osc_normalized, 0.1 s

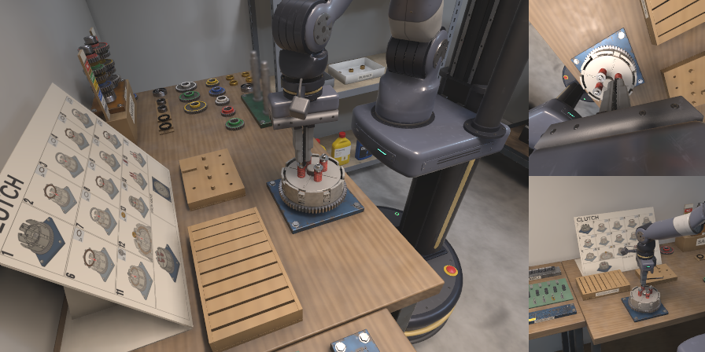R 440 188 1004, 0 1 -100, 99 -17 0, 4. Base. Camera 635 631 1344, -20 -75 -63, -95 31 -8

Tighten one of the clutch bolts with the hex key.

[0.007, 0.005, 0.000, -0.001, 0.003, -0.353, 0.99, 0.000, 0.000, 0.000]
